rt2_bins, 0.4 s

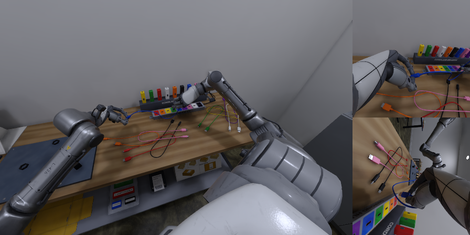R 562 -426 120, 75 28 -61, -31 95 6, 2, tips 16 38 134, 17 64 136, 7 48 67, -11 47 60. L 619 -169 126, -18 -66 -73, -97 26 0, 0, tips 18 -41 122, 24 -61 124, 7 -49 68, -11 -47 60. Base. Head -40 42. Camera 119 -57 554, 56 -48 -68, -65 -76 0

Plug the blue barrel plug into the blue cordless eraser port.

0 140 102 117 123 136 72 255 128 128 128 128 128 128 128 128 128 128 128 128 99 93 144 73 142 140 255 128 128 128 128 128 128 128 128 128 128 128 128 128 128 128 128 128
